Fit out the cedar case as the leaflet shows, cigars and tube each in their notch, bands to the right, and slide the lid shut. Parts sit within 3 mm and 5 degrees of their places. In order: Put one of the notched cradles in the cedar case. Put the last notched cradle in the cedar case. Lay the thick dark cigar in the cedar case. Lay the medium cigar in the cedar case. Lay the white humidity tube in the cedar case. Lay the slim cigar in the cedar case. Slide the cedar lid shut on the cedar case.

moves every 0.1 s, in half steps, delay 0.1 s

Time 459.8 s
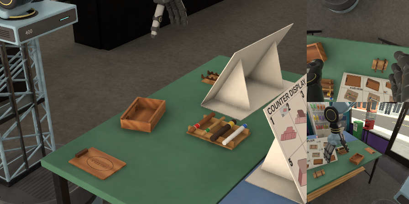C528 R512655714500600500557500582152t500408676i530590678m500590678r470590678e422514706

hold
B505500500
B518500500
B532500500
B538500500
B531500500
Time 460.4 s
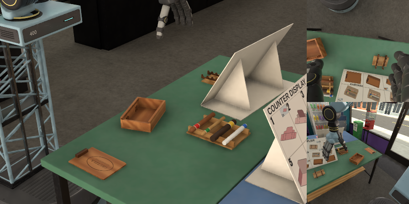C528 R521656708500600500557500582152t500408676i530590678m500590678r470590678e431514699

B516500500
hold
hold
hold
hold
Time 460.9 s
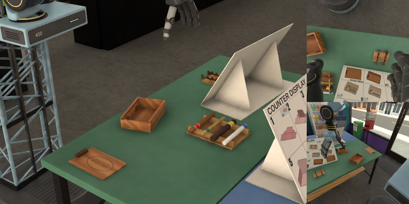C528 R524655706500600500557500582152t500408676i530590678m500590678r470590678e434514697

R509508507t500503500i500497500m500497500r500497500
R517518513t500504502i500498501m500498501r500498501
R527528516500502500500t500515505i500493502m500493502r500493502
R529530518t500501499i500498499m500498499r500498499
R529528518t500502498i500496499m500496499r500496499
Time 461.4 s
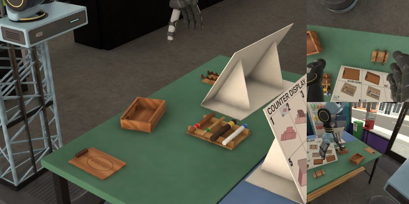C528 R528659708499600500558500582147t500415679i530586680m500586680r470586680e438517697

R528530520t500501497i500495499m500495499r500495499
R531530519t500507498i500492499m500492499r500492499
R529530518500502500500t500509499i500490500m500490500r500490500
R529528516t500509500i500490500m500490500r500490500
R529530518t500507500i500490500m500490500r500490500
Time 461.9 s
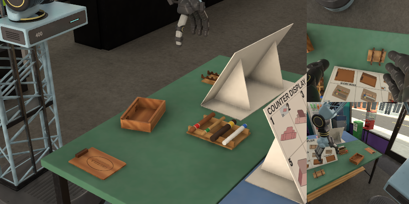C528 R536668714499600500559500581126t500424676i530573678m500573678r470573678e449525699

R529530518500500498500t500506500i500489500m500489500r500489500
R529530518500502498500t500506500i500490500m500490500r500490500
R529530518t500507500i500495500m500495500r500495500
R528530520t500508500i500495500m500495500r500495500
R529530518t500509500i500495500m500495500r500495500
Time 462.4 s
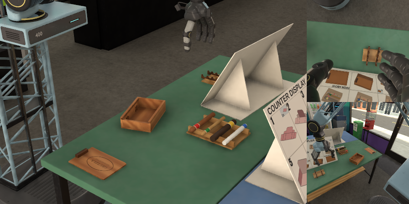C528 R544676719499600501559500580105t500433676i530561678m500561678r470561678e457533701

R529530516t500509500i500494500m500494500r500494500
R529530516500502498500t500510500i500492500m500492500r500492500
R529530518t500509500i500491500m500491500r500491500
R529528518t500508500i500489500m500489500r500489500
R528530520498502500500t500507499i500489500m500489500r500489500
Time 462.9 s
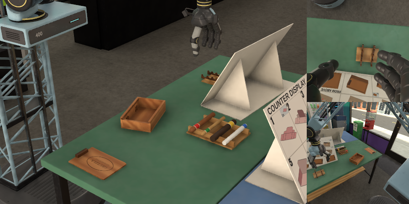C528 R552684723499600501560500580081t500445676i530549678m500549678r470549678e465541704

R529530518t500507499i500488500m500488500r500488500
R529530518t500509500i500490500m500490500r500490500
R529530518t500510500i500495500m500495500r500495500
R529528518500502498500t500511500i500495500m500495500r500495500
R529530518t500512500i500495500m500495500r500495500
